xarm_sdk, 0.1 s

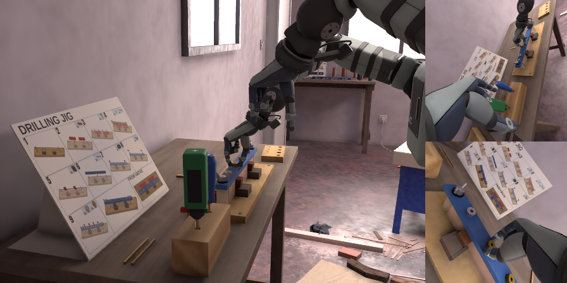R 562 -45 93, 2 4 -100, 97 26 3, 7, tips 13 26 105, 13 53 106, 5 38 53, -8 37 46. L 415 319 283, 1 0 -100, -86 51 -1, 48, tips 13 2 105, 12 -80 106, 5 -36 62, -9 -34 55. Base. Camera 303 1098 432, 27 -94 -23, -96 -27 0
right.set_servo_cartesian([561.7, -44.9, 93.1, 178.4, -1.7, 104.8])
right.set_gripper_position(78)
right.move_thumb(12.8, 25.7, 105.1)
right.move_index(12.8, 52.9, 105.9)
right.move_middle(5.1, 38.4, 52.9)
right.move_ring(-8.3, 36.5, 46.4)
left.set_servo_cartesian([415.0, 318.7, 282.9, -179.6, -0.1, -120.6])
left.set_gripper_position(505)
left.move_thumb(12.7, 2.1, 104.5)
left.move_index(12.5, -80.4, 105.6)
left.move_middle(5.5, -36.4, 62.1)
left.move_ring(-8.5, -33.9, 55.3)
base.move(0.0, 0.0, 0.0)

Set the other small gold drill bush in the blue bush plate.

right.set_servo_cartesian([561.6, -45.0, 92.9, 178.4, -1.6, 104.8])
right.set_gripper_position(92)
right.move_thumb(12.8, 24.7, 105.1)
right.move_index(12.7, 53.3, 105.9)
right.move_middle(5.1, 37.9, 53.2)
right.move_ring(-8.2, 36.6, 46.3)
left.set_gripper_position(499)
left.move_thumb(12.6, 1.5, 104.3)
left.move_index(12.4, -79.8, 105.4)
left.move_middle(5.5, -36.4, 62.2)
left.move_ring(-8.5, -33.9, 55.4)
base.move(0.1, 0.1, 0.0)
